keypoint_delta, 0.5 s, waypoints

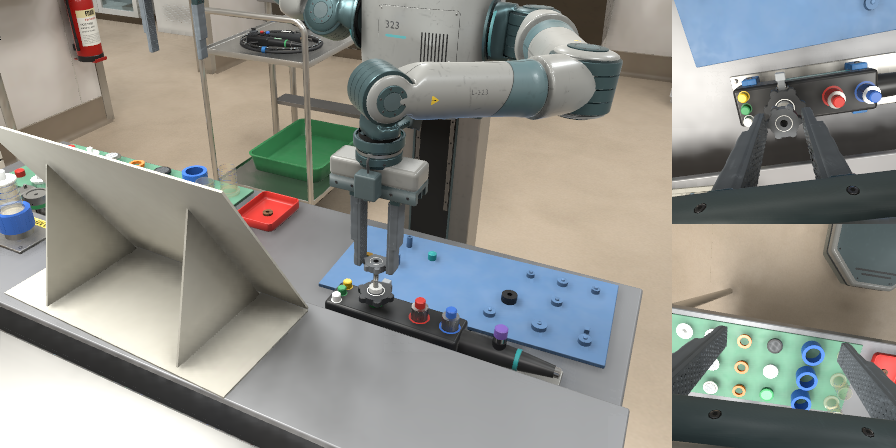R -365 389 1414, 0 100 0, 89 0 -45, 128. L 53 526 764, 0 100 0, 88 0 -47, 40. Base. Camera 1520, -1 52 86, 100 1 0

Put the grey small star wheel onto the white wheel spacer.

R501500500499499500499500500 L500522500465500519535500481 B500501500
